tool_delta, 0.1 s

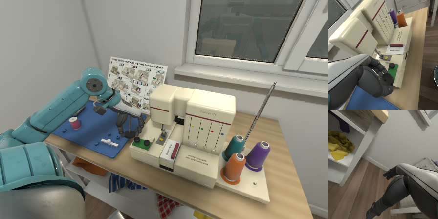R 441 662 -141, 0 100 0, 68 0 74, 96, tips 15 -12 123, 21 106 124, 4 106 125. L -127 382 365, -13 97 -19, -85 -20 -48, 35, tips 15 -21 124, 24 -70 125, 6 -71 125. Base. Head 43 37. Camera 1340, 0 60 80, 100 0 0

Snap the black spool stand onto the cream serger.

R500500500 L553478496502502511485t502490498i499505499m500505498
